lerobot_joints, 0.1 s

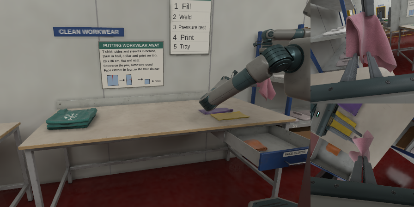R joints 113 31 -95 107 110 -92 50, 546 -117 1162, 0 -1 -100, 42 -91 1, 4. L joints 44 29 -49 102 110 -46 -54, 581 -67 1046, 1 -99 -14, -100 -1 0, 27. Torso joints 745. Base. Camera -725 997 1285, 95 -19 -24, -20 -98 -2
{"right_j1.pos": 112.6, "right_j2.pos": 31.1, "right_j3.pos": -94.6, "right_j4.pos": 107.0, "right_j5.pos": 110.2, "right_j6.pos": -91.5, "right_j7.pos": 50.4, "right_grip.pos": 3, "left_j1.pos": 43.9, "left_j2.pos": 29.3, "left_j3.pos": -48.7, "left_j4.pos": 102.2, "left_j5.pos": 110.4, "left_j6.pos": -45.8, "left_j7.pos": -54.5, "left_grip.pos": 21, "t1.pos": 744.5, "forward.pos": 0.0, "left.pos": 0.0, "turn_left.pos": 0.0}

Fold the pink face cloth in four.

{"right_j1.pos": 112.6, "right_j2.pos": 31.1, "right_j3.pos": -94.6, "right_j4.pos": 107.0, "right_j5.pos": 110.2, "right_j6.pos": -91.5, "right_j7.pos": 50.3, "right_grip.pos": 4, "left_j1.pos": 43.9, "left_j2.pos": 29.3, "left_j3.pos": -48.7, "left_j4.pos": 102.2, "left_j5.pos": 110.4, "left_j6.pos": -45.9, "left_j7.pos": -54.4, "left_grip.pos": 17, "t1.pos": 744.5, "forward.pos": 0.0, "left.pos": 0.0, "turn_left.pos": 0.0}
